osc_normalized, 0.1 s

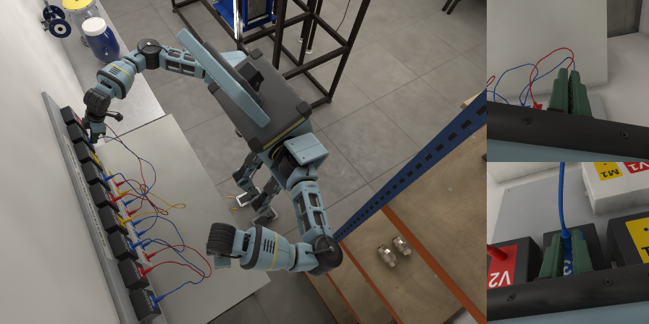R 655 -309 1104, 48 0 -88, -1 100 0, 12. L 425 382 1141, 6 -3 -100, 42 91 0, 3. Base. Camera 452 580 2128, -24 -41 -88, -86 51 -1

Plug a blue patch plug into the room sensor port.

[-0.014, 0.001, 0.000, 0.002, -0.004, 0.000, 0.57, 0.000, 0.000, 0.000, 0.000, 0.000, 0.000, 0.88, 0.003, 0.000, 0.001]
